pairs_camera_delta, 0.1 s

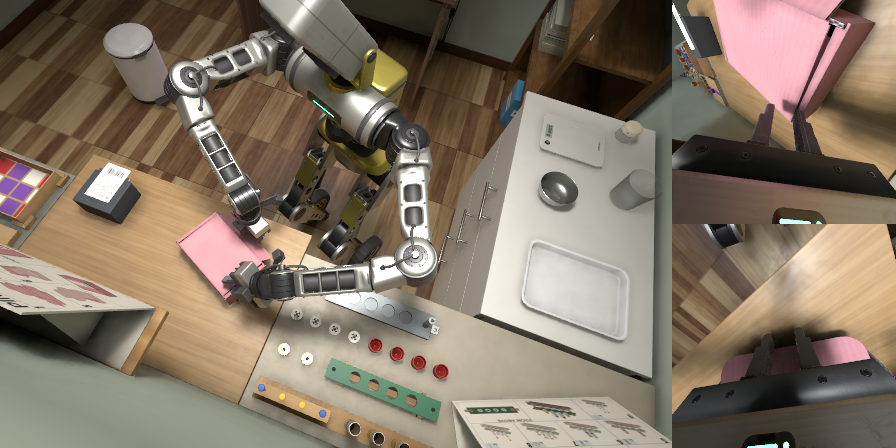R -235 26 1105, -7 41 91, 70 67 -25, 30. L -268 156 976, -74 11 67, 47 79 39, 27. Base. Camera 1057, 6 -42 -91

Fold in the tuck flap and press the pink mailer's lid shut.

R: position x=-6 y=-1 z=-22 rotation rx=-3.7 ry=-3.1 rz=+1.2 grip=-1 | L: position x=+3 y=+4 z=+18 rotation rx=+0.8 ry=+2.1 rz=-0.4 grip=+3 | base forward=+0 left=+0 turn_left=+0.0
